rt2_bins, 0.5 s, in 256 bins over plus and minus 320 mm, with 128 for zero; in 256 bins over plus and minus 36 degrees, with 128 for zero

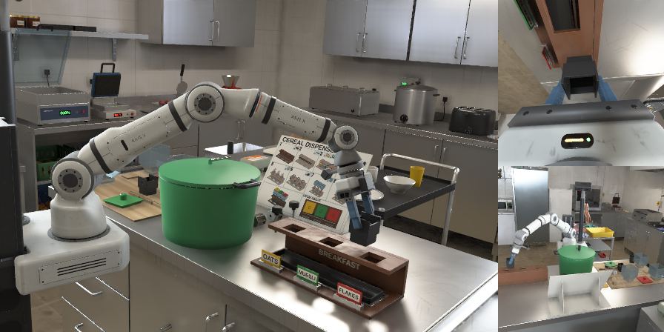R 631 -518 191, 6 -41 -91, 99 14 0, 58. Base. Camera -387 -1312 641, 60 76 -25, 79 -61 5

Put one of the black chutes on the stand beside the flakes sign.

0 124 114 123 128 128 128 144 128 128 128
